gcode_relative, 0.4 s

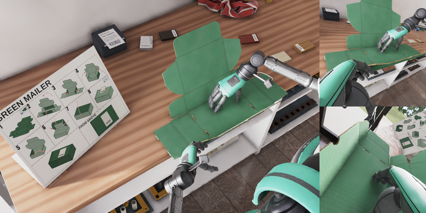R 469 -175 864, 3 1 -100, 27 96 2, 96, tips 14 -10 124, 21 101 126, 4 100 124, -13 102 121, -27 100 105. L 343 72 897, -31 -70 -65, -92 40 1, 78, tips 15 -2 124, 21 -94 125, 4 -95 125, -13 -92 122, -28 -94 108. Base. Camera 18 594 1924, 46 -42 -78, -68 -73 -1

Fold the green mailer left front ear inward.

T1 G91 G1 X0.0 Y0.0 Z0.0 A0.0 B0.0 C0.0 S92.8
T2 G91 G1 X31.4 Y-15.2 Z1.1 A-1.0 B0.6 C2.3 S64.0
T2 M100 (thumb) 0.1 -1.0 0.0
T2 M100 (index) 0.0 5.0 0.1
T2 M100 (middle) 0.0 6.1 0.0
T2 M100 (ring) 0.0 3.7 0.0
T2 M100 (little) 0.1 4.7 0.7
